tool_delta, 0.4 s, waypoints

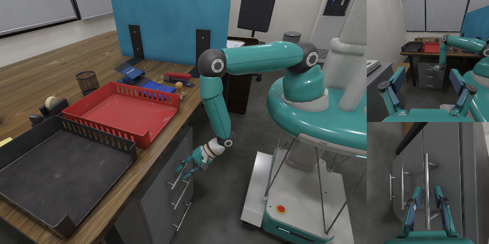R -30 663 525, -75 65 -14, -65 -69 30, 30. L 497 205 243, -92 7 37, 38 3 93, 96. Camera 1184, -2 61 79, 100 4 0

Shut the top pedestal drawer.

R502495440500500500532 L500500500
